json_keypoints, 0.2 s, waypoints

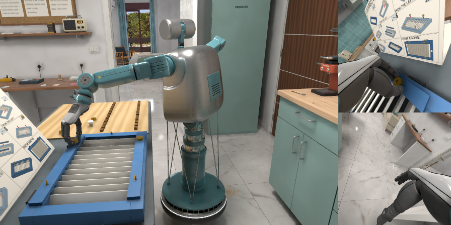R 261 -395 795, -8 0 -100, 100 0 -8, 96, tips 15 -12 123, 21 106 124, 4 106 125. L 106 801 950, 0 0 -100, 22 -97 1, 25, tips 15 -27 125, 21 -67 126, 4 -67 125. Base. Camera -653 1304 1340, 51 -79 -33, -84 -54 -2
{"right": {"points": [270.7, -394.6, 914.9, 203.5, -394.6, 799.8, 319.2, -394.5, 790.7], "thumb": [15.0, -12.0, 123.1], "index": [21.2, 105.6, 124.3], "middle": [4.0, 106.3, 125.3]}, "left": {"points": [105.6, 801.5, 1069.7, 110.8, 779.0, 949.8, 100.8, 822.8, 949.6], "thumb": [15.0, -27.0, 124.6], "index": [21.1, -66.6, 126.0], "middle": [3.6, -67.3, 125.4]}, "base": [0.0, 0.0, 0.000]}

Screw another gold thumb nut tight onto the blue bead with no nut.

{"right": {"points": [270.8, -394.6, 914.9, 203.6, -394.6, 799.8, 319.3, -394.4, 790.7]}, "left": {"points": [106.7, 801.3, 1069.4, 116.0, 785.6, 949.4, 96.2, 817.1, 949.5], "thumb": [14.9, -29.8, 124.5], "index": [21.1, -62.4, 125.9], "middle": [3.6, -62.4, 125.4]}}
